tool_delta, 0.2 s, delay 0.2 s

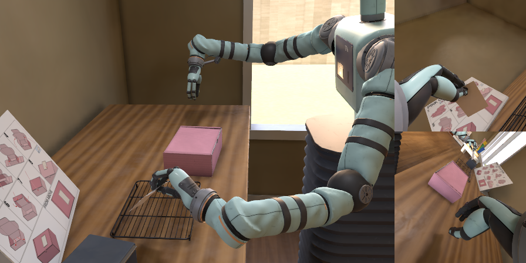R -23 438 1496, 0 100 0, -36 0 -93, 25, tips 12 21 104, 18 58 105, 3 58 105. L -94 417 743, -69 47 55, 40 88 -26, 0, tips 13 -37 103, 18 -43 105, 3 -44 105. Base. Camera 1378, -1 37 93, 100 3 0

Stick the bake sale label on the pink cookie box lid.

R499496502500500500501t501500500i500500500m500500500 L504497501500500500500t507469480i497525484m501512493
